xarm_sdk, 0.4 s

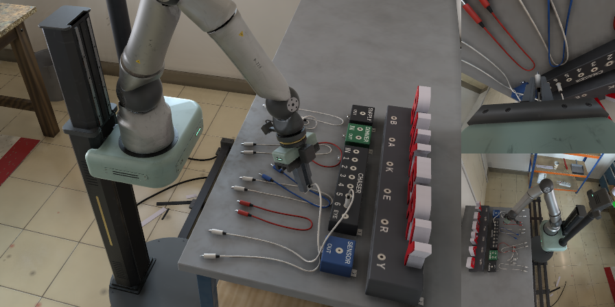R 490 -75 920, 32 -16 -94, 48 88 2, 11. Base. Camera 589 -947 1764, -24 72 -65, 96 28 -4
arm.set_servo_cartesian([490.2, -75.3, 920.2, 179.0, 20.7, 150.7])
arm.set_gripper_position(82)
base.move(0.0, 0.0, 0.0)

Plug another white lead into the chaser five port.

arm.set_servo_cartesian([532.9, -44.8, 928.5, 178.4, 34.8, 141.2])
arm.set_gripper_position(0)
base.move(0.0, 0.2, 0.0)
